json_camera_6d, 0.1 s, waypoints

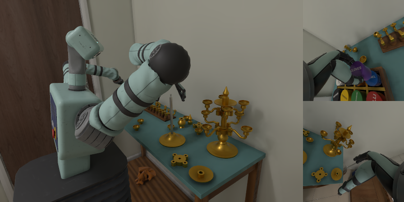R 73 -10 748, 7 94 33, 100 -4 -8, 81, tips 13 -10 103, 18 89 104, 3 90 105. L -213 -64 1498, 7 94 33, -47 32 -82, 42, tips 13 -12 105, 17 -67 105, 3 -66 105. Base. Camera 580, -6 -94 -33
{"right": {"position": [0.073, -0.010, 0.748], "rotation": [0.064, -0.336, 0.940, 0.996, -0.044, -0.083], "gripper": 0.081, "thumb": [0.013, -0.010, 0.103], "index": [0.018, 0.089, 0.104], "middle": [0.003, 0.090, 0.105]}, "left": {"position": [-0.213, -0.064, 1.498], "rotation": [0.882, 0.096, -0.462, -0.467, 0.322, -0.824], "gripper": 0.042, "thumb": [0.013, -0.012, 0.105], "index": [0.017, -0.067, 0.105], "middle": [0.003, -0.066, 0.105]}, "base": [0.000, 0.000, 0.000]}

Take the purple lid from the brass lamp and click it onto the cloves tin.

{"right": {"position": [0.073, -0.010, 0.747], "rotation": [0.064, -0.333, 0.941, 0.995, -0.046, -0.084], "gripper": 0.081, "thumb": [0.013, -0.010, 0.103], "index": [0.018, 0.089, 0.104], "middle": [0.003, 0.090, 0.105]}, "left": {"position": [-0.244, -0.075, 1.541], "rotation": [0.885, 0.096, -0.456, -0.461, 0.326, -0.826], "gripper": 0.027, "thumb": [0.014, -0.034, 0.100], "index": [0.017, -0.052, 0.103], "middle": [0.003, -0.057, 0.103]}, "base": [0.000, 0.000, 0.000]}
